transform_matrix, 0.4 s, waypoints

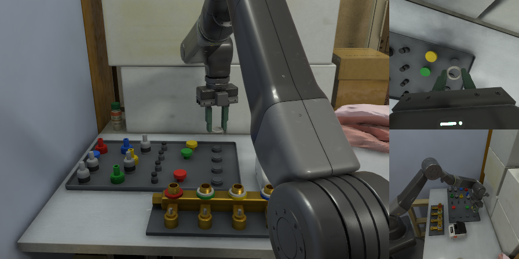R 686 -118 836, 0 0 -100, -3 -100 0, 35. Base. Camera -186 249 1228, 87 -30 -39, -33 -94 -1
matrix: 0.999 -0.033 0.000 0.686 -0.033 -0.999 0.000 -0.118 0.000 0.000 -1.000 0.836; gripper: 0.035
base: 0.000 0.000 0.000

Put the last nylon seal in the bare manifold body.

matrix: 1.000 -0.020 0.000 0.634 -0.020 -1.000 0.000 -0.074 0.000 0.000 -1.000 0.897; gripper: 0.026
base: -0.001 0.000 0.000
